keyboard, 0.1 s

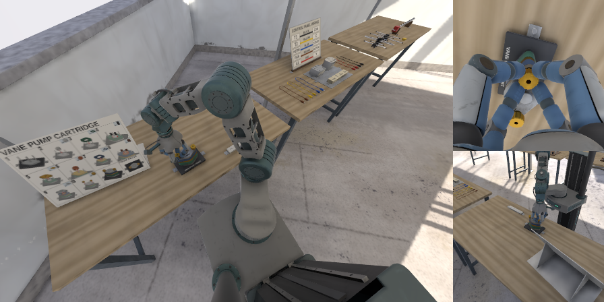R -237 609 391, 0 100 0, -11 0 99, 20, tips 0 -19 157, 19 0 157, 0 20 157, -20 0 157. Base. Camera 719, 0 83 56, 100 0 0

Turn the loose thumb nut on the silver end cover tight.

> d1 e12 x15
